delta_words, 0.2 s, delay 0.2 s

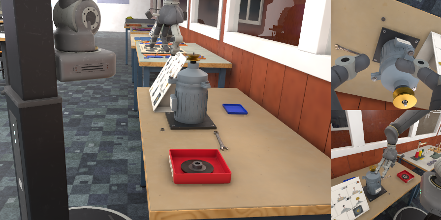R 22 163 1255, 0 100 0, -36 0 93, 39, tips 0 -38 163, 30 125 157, 0 25 160, -30 124 157. Base. Camera 488, 1 31 95, 100 -4 0

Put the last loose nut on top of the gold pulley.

R left 13 down 35 near 13 ccw 25 close 12t500511494i500500500m500498500r500500500 B500500500
